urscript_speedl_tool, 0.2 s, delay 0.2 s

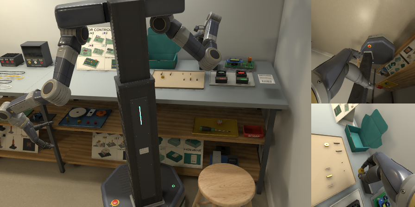R 222 582 1641, -1 100 0, -55 -1 83, 6, tips 15 33 124, 15 63 125, 7 45 63, -10 43 56, -22 42 51. L -576 797 1131, 77 38 52, 7 -85 52, 96, tips 15 12 123, 21 -106 124, 4 -106 125, -13 -107 122, -28 -104 102. Base. Camera 1545, -3 50 87, 100 6 0

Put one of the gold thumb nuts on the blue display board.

speedl(in_tool([-0.252, 0.015, 0.003, -0.02, -0.03, 0.95]), a=5) # right
rq_move(255) # right
set_thumb([0.000, 0.000, 0.000]) # right
set_index([0.000, 0.000, 0.000]) # right
set_middle([0.000, 0.000, 0.000]) # right
set_ring([0.000, 0.000, 0.000]) # right
set_little([0.000, 0.000, 0.000]) # right
speedl(in_tool([-0.001, 0.001, 0.001, 0.00, 0.00, 0.00]), a=5) # left
rq_move(0) # left
set_thumb([0.000, 0.000, 0.000]) # left
set_index([0.000, 0.000, 0.000]) # left
set_middle([0.000, 0.000, 0.000]) # left
set_ring([0.000, 0.000, 0.000]) # left
set_little([0.000, 0.000, 0.000]) # left
set_base([0.000, 0.000, 0.00])
